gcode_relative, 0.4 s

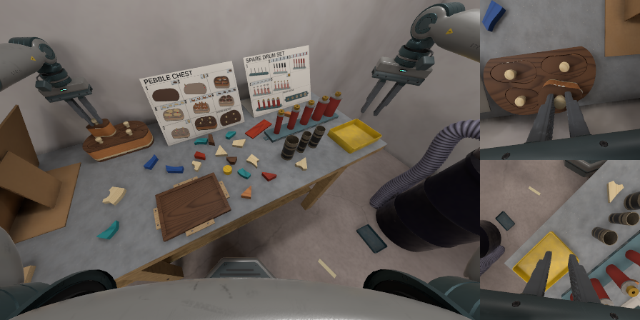R 656 -496 217, 0 0 -100, 44 90 0, 32. L 684 619 142, 0 0 -100, -44 90 0, 20. Base. Head 0 52. Camera 132 0 579, 62 0 -79, 0 -100 0

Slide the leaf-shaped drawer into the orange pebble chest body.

T2 G91 G1 X0.6 Y0.3 Z-5.4 A0.0 B0.0 C0.0 S0.0
